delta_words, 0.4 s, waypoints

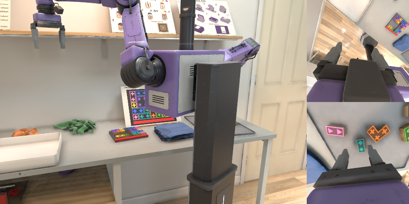R 415 457 1452, 0 100 0, 98 0 20, 58. L -429 -13 948, 0 100 0, 72 0 69, 94. Base. Camera 526, 0 23 97, 100 0 0

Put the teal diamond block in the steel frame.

R right 11 down 16 away 2 tipaway 0 L right 0 B500500500
